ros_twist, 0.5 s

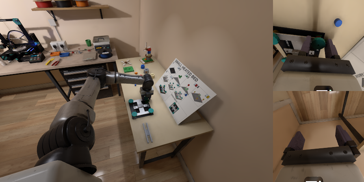R 351 -121 937, 0 0 -100, -1 100 0, 94. L 420 583 840, 0 0 -100, 100 -9 0, 44. Base. Head 73 45. Camera 184 78 1462, 21 68 -70, 96 -29 0

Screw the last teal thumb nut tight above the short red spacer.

right_twist: {linear: {x: 0.000, y: 0.000, z: 0.000}, angular: {x: 0.00, y: 0.00, z: 0.00}}
right_gripper: {position: 0.094}
left_twist: {linear: {x: 0.000, y: 0.000, z: 0.001}, angular: {x: 0.00, y: 0.00, z: 2.04}}
left_gripper: {position: 0.044}
cmd_vel: {linear: {x: 0.000, y: 0.000}, angular: {z: 0.000}}
head: {pan: 0.00, tilt: 0.00}
